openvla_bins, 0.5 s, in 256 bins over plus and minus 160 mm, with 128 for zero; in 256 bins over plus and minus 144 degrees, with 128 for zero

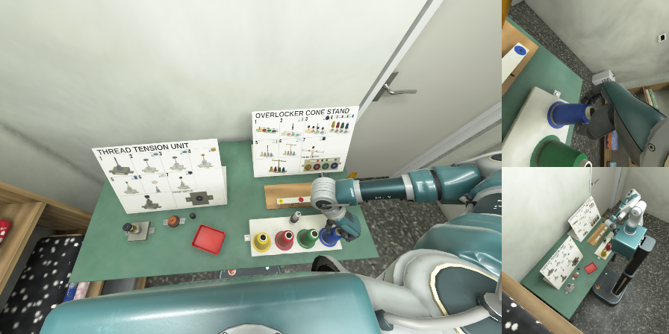R 298 226 623, -4 75 66, 98 15 -10, 39, tips 15 19 124, 24 74 125, 6 72 125, -10 43 56, -22 42 50. Base. Head -5 60. Camera 759, 0 -50 -87

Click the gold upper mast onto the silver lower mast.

137 86 90 130 128 128 73 128 133 127 128 126 128 128 127 128 128 126 134 129 126 134 128 128 128 128 128
